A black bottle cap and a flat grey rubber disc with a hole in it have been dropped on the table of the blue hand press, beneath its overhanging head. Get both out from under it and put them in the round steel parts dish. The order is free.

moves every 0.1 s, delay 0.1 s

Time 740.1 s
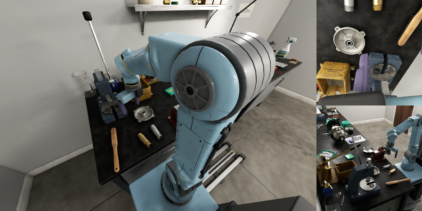C543 R474588349500600500438500421072e521515285

hold
R499500501500497500500
R497501502501491500500
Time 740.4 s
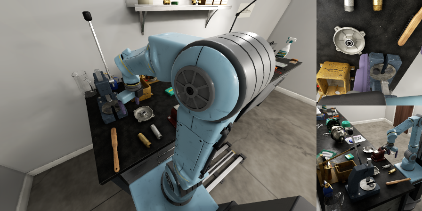C543 R474588349500600500439500421072e521515285

R495501504502484501500
R493501506503477501500
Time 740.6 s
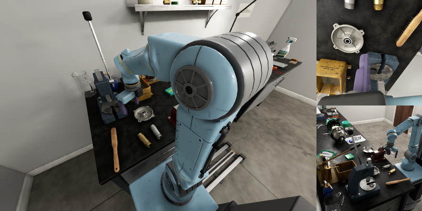C543 R473588350500600501446501416072e521515285

R492502508503473501500
R491503508503471501500
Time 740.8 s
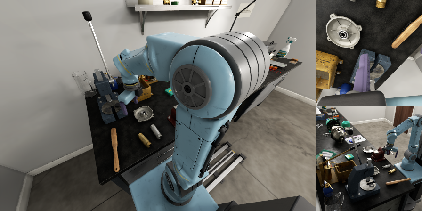C543 R471588351499600503463503407072e521515286

R490503508504470501500
R490503508504470501500
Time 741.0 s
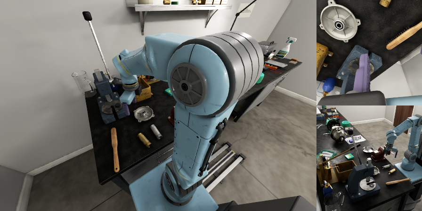C543 R469589353497600505484505401072e520516287

R490504508503471501500
R491504508503471501500
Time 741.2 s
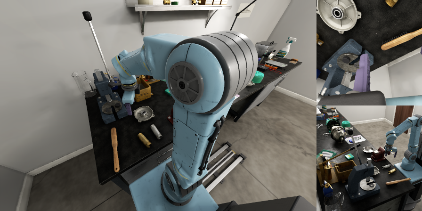C543 R467590355495600507507507401072e519516288

R490505507503471501500
R490505507504471501500
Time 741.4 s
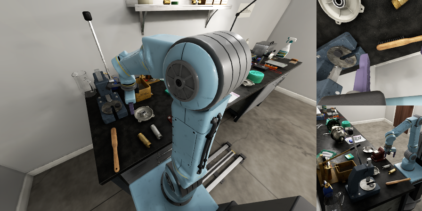C543 R465591356492599508528510405072e518516290

R490506508504470501500
R491506507503470501500
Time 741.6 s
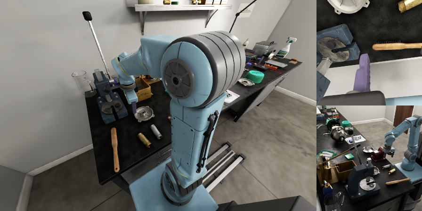C543 R463592358490599509549513414072e518516291

R490506507503471500500
R490506507504471500500
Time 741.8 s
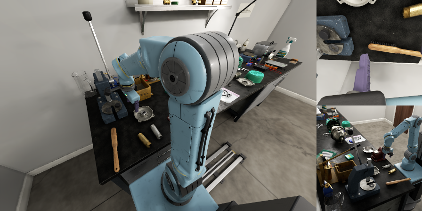C543 R461593359487599508567515427072e517516294

R490507507505471500500
R490507508506471500500
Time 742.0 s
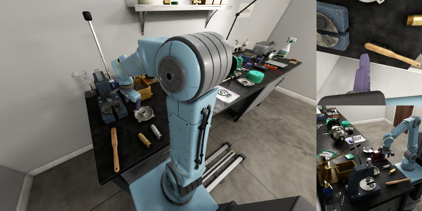C543 R459595361485599508581517444072e516517296

R490507507507471499500
R491508507508472499500
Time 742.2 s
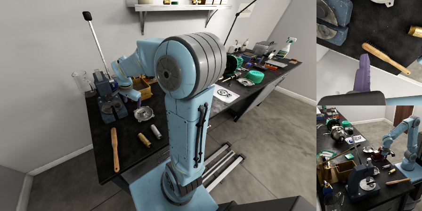C543 R456596363484598510592519465072e515517298

R491508508508472499500
R490508508508472498500
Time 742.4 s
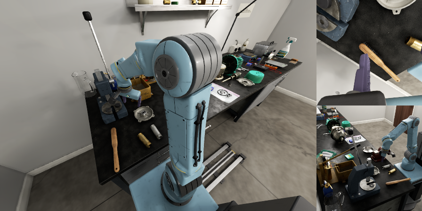C543 R454598364482598512597520486072e514518300

R489508508508472498500
R489509507509471499500
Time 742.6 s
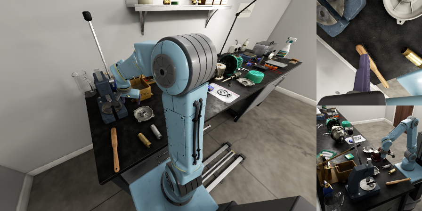C543 R452600366481597514598518508072e513518302

R490509507509471499500
R490509507508472498500
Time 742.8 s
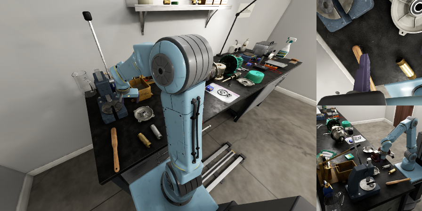C543 R450602368478596516594516531072e512519304

R490509508508472498500e500504515
R490510507508472499500
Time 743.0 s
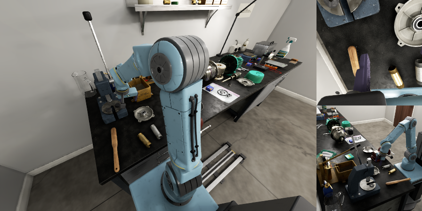C543 R447604369476596516585512551072e511520306

R491510507508472499500
R490510506508473498500
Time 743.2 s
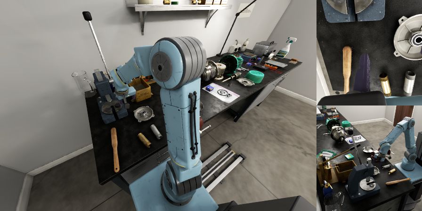C543 R445606371473595517572508569072e512521310

R492508506506478499500
R494506504504484499500
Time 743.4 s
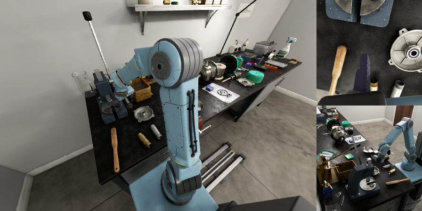C543 R443608372471594517557503582072e511522313

R497503502503491500500
hold
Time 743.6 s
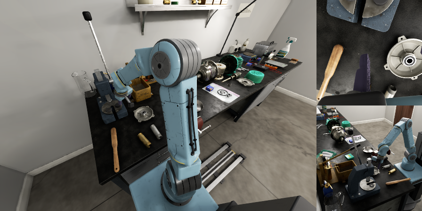C543 R442609373470594516548500588072e511523315

R500500500500500500500
hold
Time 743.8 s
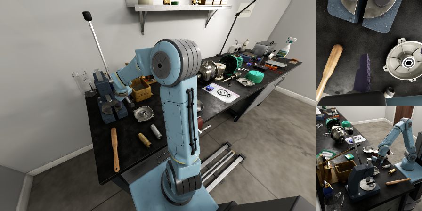C543 R442609373469594516547500588072e511523316

R500500500500500500476
R498504503
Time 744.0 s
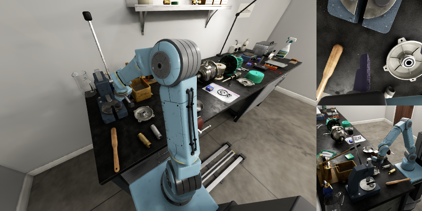C543 R442609373470594516547500588072e511523316

R493510507501500502500
R487518513502501503500
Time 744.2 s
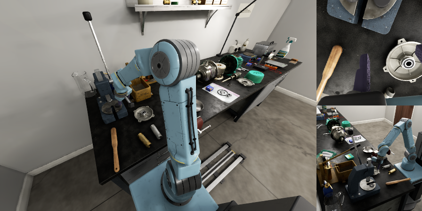C543 R441611374469594516547500588058e511523317

R482525518502501504500
R477530522503500505500
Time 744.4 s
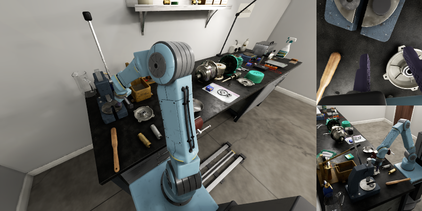C543 R438615377467593518548500588048e509525320

R476532523503500506500
R477528520502500505500
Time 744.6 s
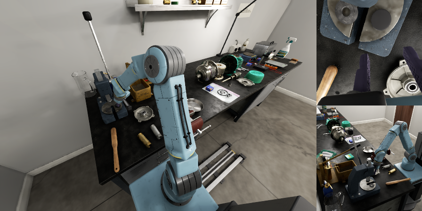C543 R433622382463591520547500588048e505529327

R479523517502500503500
R482516512
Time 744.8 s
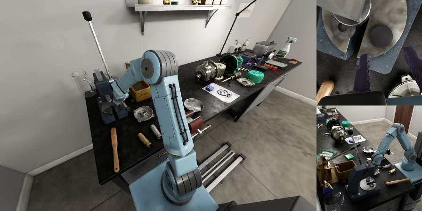C543 R428628386460589521547501588048e502533333

R485511508
R491507505
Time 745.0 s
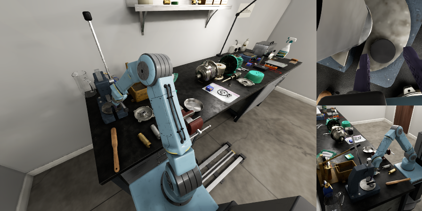C543 R424631388460589521547500588048e498537336

R497503502
hold
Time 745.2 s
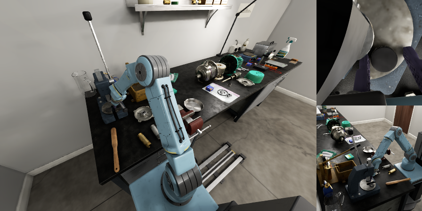C543 R422633389460589521547500588048e496538338

R500499500
R500500500500500500484
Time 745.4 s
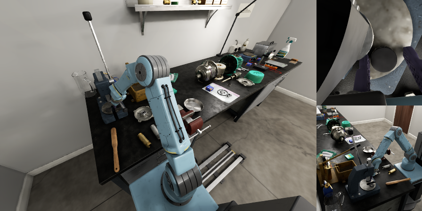C543 R422633389460589522547500588048e496538338

hold
R500500500
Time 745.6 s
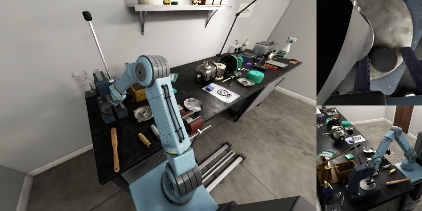C543 R422633389460589522547500588041e496538338

hold
hold
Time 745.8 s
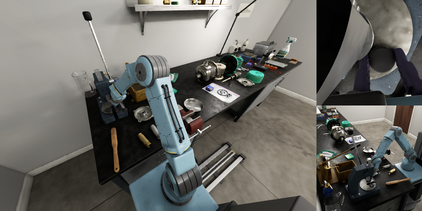C543 R422633389460589522547500588035e496538338

R504497498500500500496
R509491495
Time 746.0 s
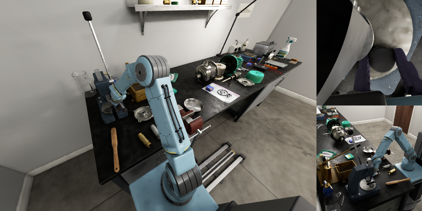C543 R422633389460589522547500588035e496538338

R514488492
R516490491
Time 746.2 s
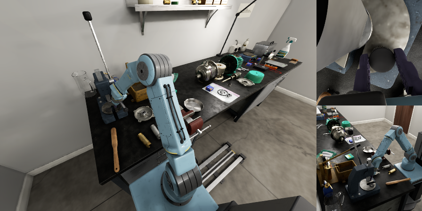C543 R425630388460589522547500588035e497537336

R512494494
hold
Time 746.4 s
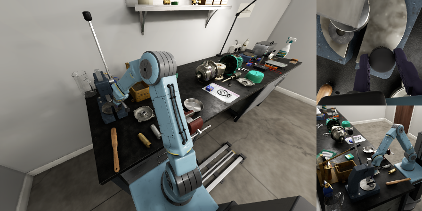C543 R428628386460589522548500588035e500534334

R500500499
hold
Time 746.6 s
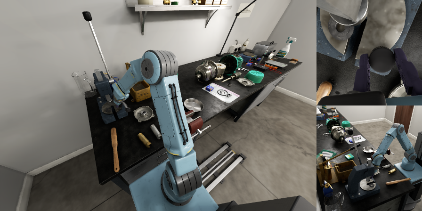C543 R429628386460589522547500588035e502534333

hold
R504496499
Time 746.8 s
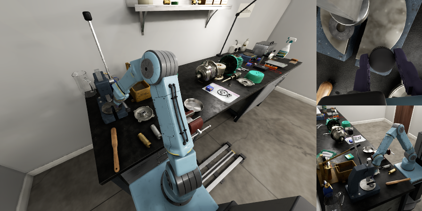C543 R429628385460589522547500588035e502534333

R509488496499501499500
R520479492498503497500
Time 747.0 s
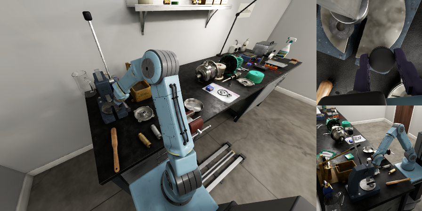C543 R430627385460589522548500588035e502533333

R530473490498504496500
R541475492498505497500
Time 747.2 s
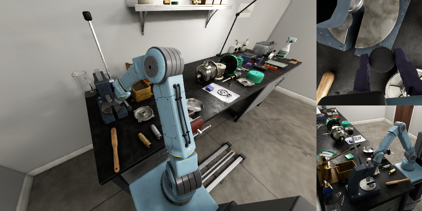C543 R435621383463590521550500587035e505530329

R548483497498507498500
R551491502499508498500
